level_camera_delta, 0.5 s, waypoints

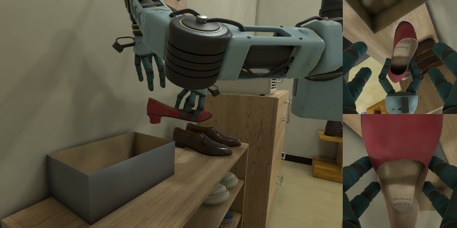R 48 117 727, -43 90 1, 32 17 -93, 60, tips 19 -38 131, 19 38 131, -19 36 131, -19 -34 131. L -62 4 637, 11 94 33, -43 -26 87, 77, tips 19 47 131, 19 -46 131, -19 -46 131, -19 46 131. Camera 934, 0 17 99, 100 -2 0

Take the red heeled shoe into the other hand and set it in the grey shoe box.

R484489490502486502485t500514498i500478496m500479496r500521495 L501500501501499497501t500500500i500500500m500500500r500500500
